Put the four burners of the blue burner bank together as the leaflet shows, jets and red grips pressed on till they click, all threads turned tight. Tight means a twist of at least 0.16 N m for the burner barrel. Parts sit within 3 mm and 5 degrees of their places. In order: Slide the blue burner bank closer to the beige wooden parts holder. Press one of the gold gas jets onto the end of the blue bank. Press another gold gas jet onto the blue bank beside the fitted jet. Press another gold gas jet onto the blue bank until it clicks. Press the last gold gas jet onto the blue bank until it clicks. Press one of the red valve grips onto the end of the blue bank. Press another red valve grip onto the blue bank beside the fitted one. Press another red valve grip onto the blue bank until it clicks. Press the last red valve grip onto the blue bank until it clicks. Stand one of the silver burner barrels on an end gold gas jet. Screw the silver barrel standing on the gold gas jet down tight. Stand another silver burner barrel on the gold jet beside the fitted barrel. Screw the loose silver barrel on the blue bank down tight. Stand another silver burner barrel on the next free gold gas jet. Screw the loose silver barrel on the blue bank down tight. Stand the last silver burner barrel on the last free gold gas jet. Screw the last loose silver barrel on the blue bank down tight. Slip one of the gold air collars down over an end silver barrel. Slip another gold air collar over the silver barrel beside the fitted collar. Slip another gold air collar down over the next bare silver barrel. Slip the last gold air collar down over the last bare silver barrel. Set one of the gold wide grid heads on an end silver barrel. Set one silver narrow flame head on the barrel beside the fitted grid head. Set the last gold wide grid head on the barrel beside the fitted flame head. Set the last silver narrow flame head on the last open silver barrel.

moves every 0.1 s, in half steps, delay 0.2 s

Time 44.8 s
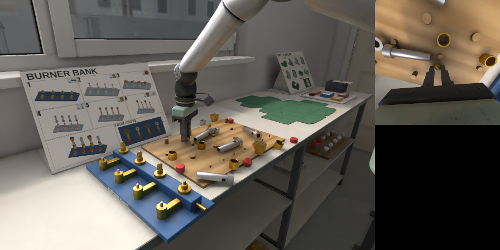C521 R498582433500600500458500409015e550469385

R496514502
hold
R500502500
hold
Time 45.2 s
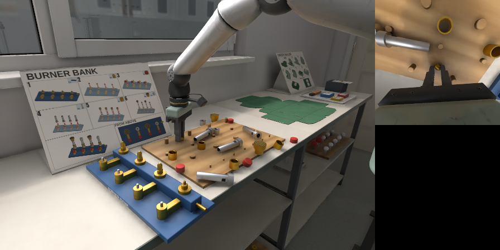C521 R494584435500600500458500409015e549473386

hold
R500500500500500500517
hold
hold
hold
